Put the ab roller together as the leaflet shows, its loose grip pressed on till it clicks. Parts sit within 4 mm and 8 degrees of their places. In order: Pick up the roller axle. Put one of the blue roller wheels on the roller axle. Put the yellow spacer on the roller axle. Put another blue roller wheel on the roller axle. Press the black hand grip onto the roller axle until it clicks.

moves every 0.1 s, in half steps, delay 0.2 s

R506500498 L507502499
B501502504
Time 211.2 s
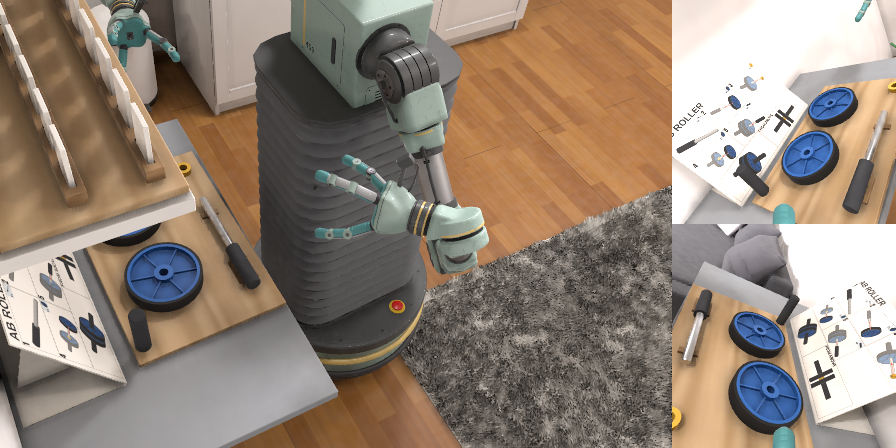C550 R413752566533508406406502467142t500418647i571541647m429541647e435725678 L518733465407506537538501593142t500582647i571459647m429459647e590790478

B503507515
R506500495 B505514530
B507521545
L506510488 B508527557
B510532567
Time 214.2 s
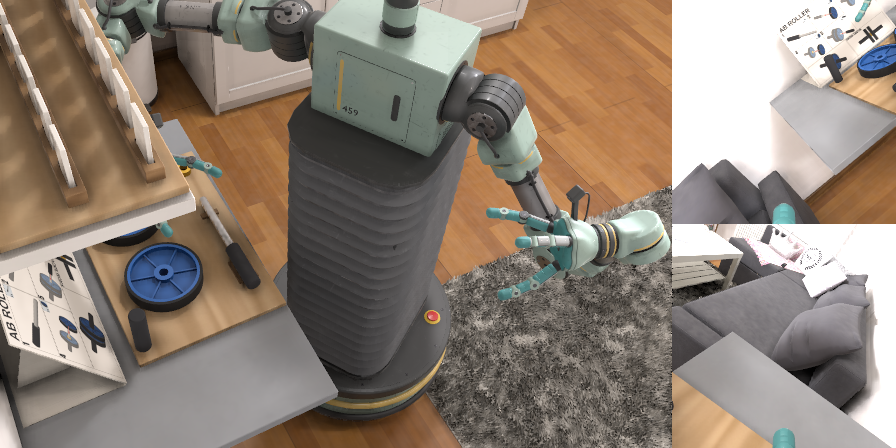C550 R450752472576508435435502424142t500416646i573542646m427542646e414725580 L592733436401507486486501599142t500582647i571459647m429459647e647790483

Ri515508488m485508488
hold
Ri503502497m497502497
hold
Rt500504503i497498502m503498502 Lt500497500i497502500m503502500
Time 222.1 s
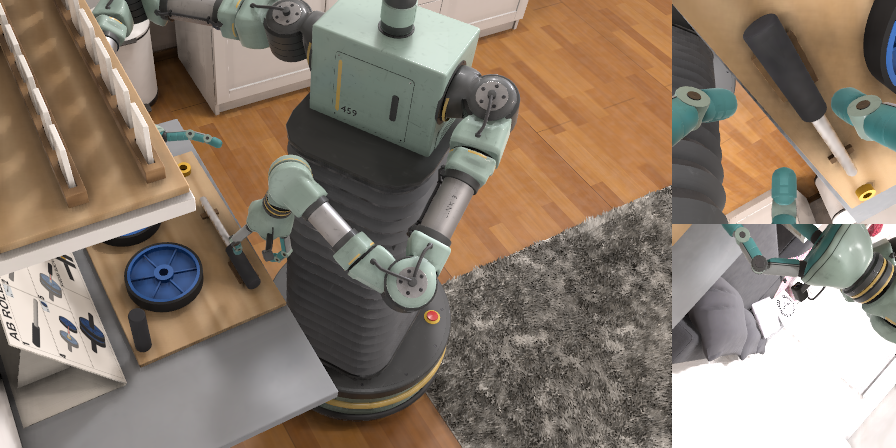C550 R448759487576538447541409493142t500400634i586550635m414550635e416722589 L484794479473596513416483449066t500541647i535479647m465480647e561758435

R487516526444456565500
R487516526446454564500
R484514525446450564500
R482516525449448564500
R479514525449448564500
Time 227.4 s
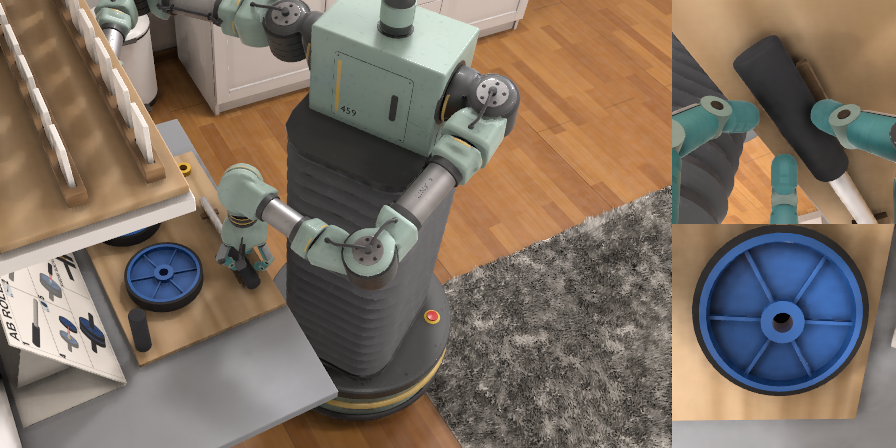C550 R408796512504599484400503494142t500400634i586550635m414550635e417721592 L479810480505600505414507449037t500528645i522487644m478487644e543749443

R505556496517498505500
R506536501510500503500
R507522502
R507510502
R506504501
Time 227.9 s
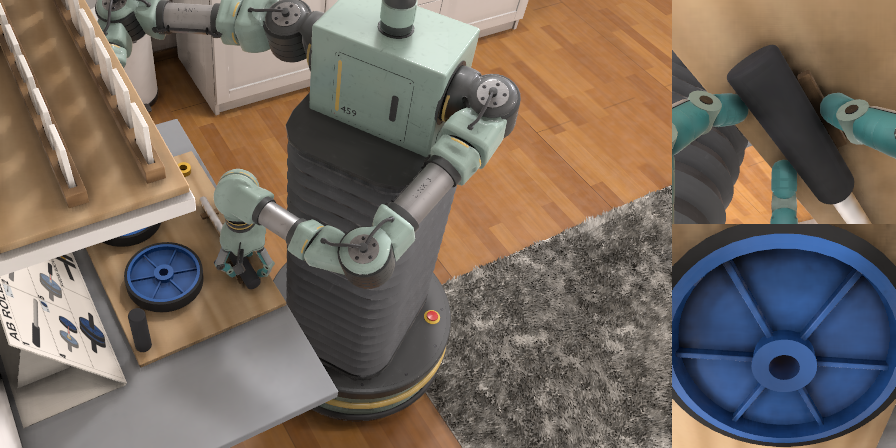C550 R409812511501600499400500493142t500400634i586550635m414550635e414727580 L479813480507600504414508449051t500534647i529483646m471484646e542750444

hold
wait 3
L505500503
R505500503 L507502505
L509502505
L508502504
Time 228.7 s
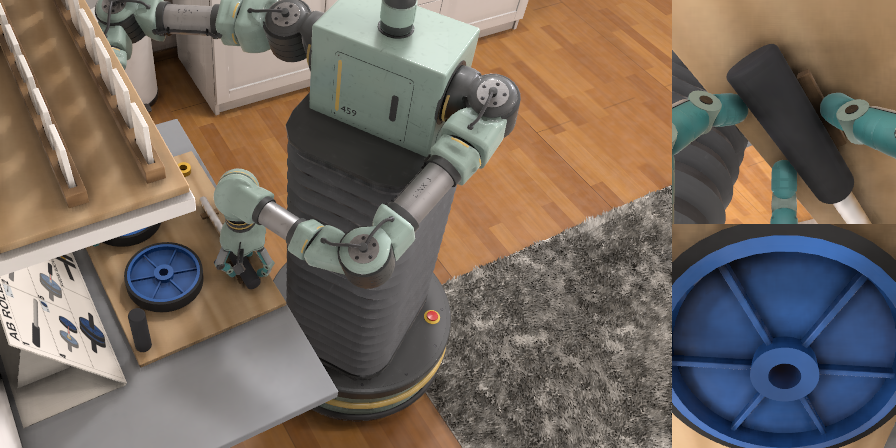C550 R409814511500600500400500494142t500400634i586550635m414550635e414728579 L479813480507600504414508449051t500534647i529483646m471484646e542750444

hold
hold
R506502501t500505504i497498503m503498503 L502502503t500495499i497502500m503502500
R506504501t500513509i490494508m510494508 L501502502t500487499i490506500m510506500
Ri490494508m510494508
R505504503t500511507i489494508m511494508 Lt500494500i490506500m504502500
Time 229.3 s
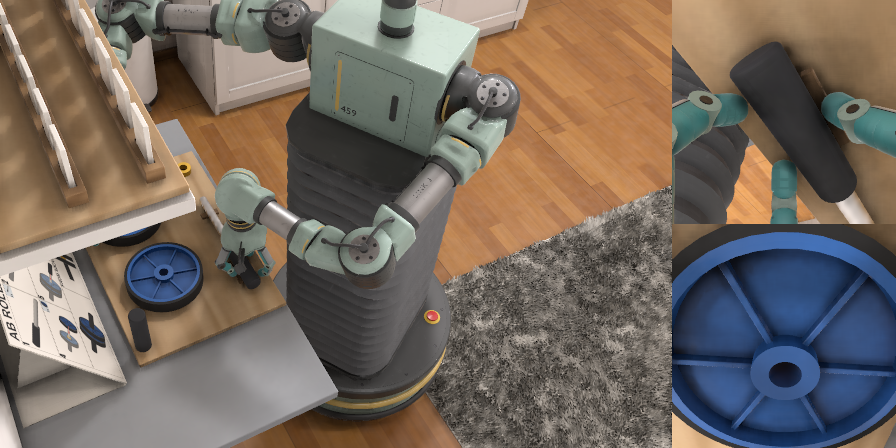C550 R409814511500600500400500494142t500401635i586550635m414550635e414728579 L479813480507600504414508449051t500534647i529483646m472484646e542750444

Rt500509505i490494506m499500500 Lt500502499i489508499m497500499
R507502502t500508503i501500500 Lt500499499i491507499m500502499
Ri485491506m517490507 Lt500485495i487510492m517511493
R506502501t500518505i467480509m537478511 Lt500472488i476517482m530518483
R506494501t500530506i451471507m551470508 Lt500464481i469522473m535522475
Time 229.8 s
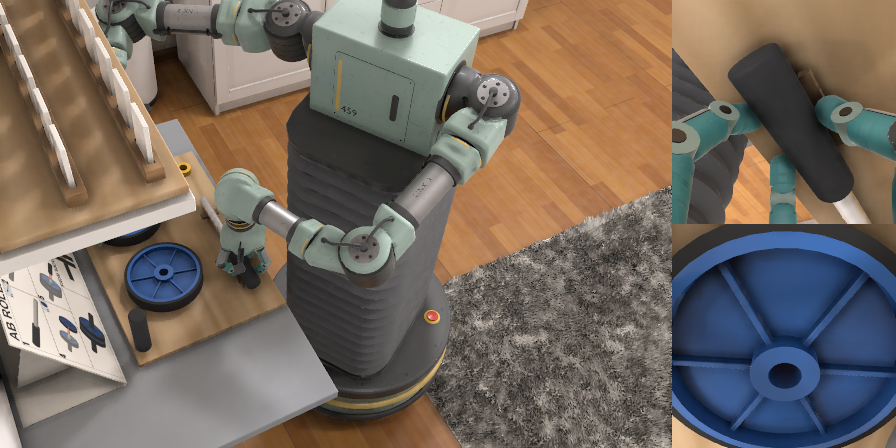C550 R409814511500600500400500494142t500415645i576545643m420546641e414728579 L479813480507600504414508449039t500531647i518487648m476485647e542750444

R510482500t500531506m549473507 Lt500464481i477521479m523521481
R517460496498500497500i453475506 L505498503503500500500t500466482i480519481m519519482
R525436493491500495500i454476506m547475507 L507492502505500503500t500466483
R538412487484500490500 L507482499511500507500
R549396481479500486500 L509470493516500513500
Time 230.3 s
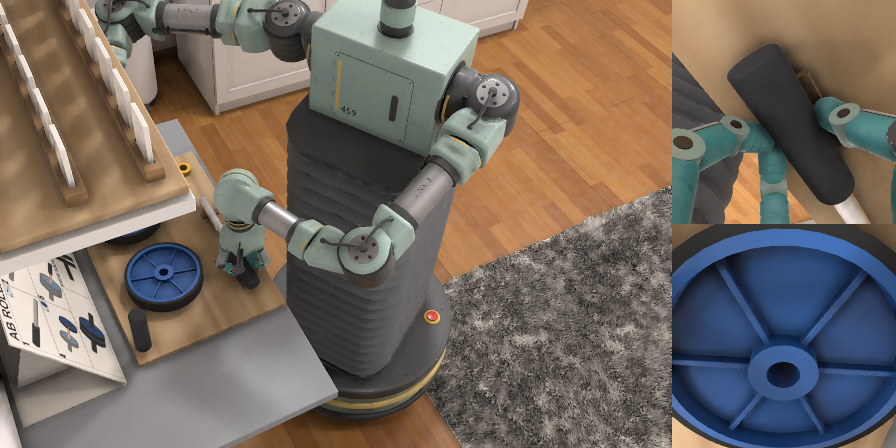C550 R409811511501600500400501494142t500415644i573541644m425542643e414727580 L479813480506600504414508449021t500529647i506488641m494488641e542750444

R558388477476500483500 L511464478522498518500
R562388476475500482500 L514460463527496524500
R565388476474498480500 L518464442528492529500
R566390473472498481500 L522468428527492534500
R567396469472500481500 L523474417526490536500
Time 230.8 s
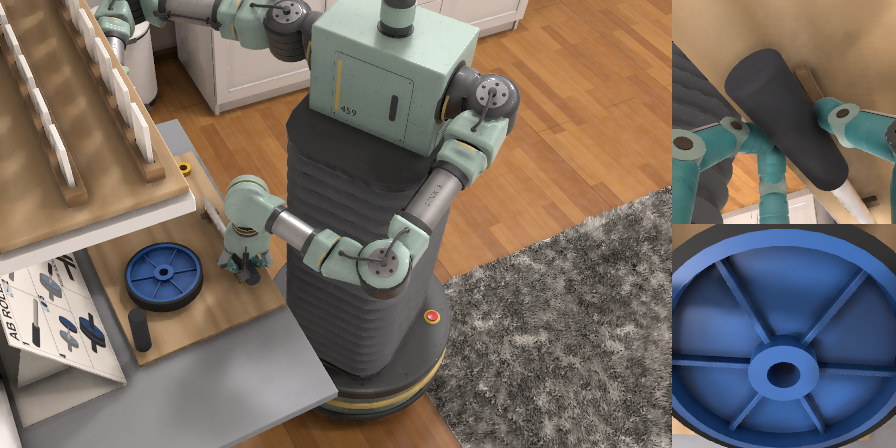C550 R419789506511598484401510493142t500415644i573541644m425542643e416721588 L480807477496598517414506449021t500528647i505488641m495487641e552752438

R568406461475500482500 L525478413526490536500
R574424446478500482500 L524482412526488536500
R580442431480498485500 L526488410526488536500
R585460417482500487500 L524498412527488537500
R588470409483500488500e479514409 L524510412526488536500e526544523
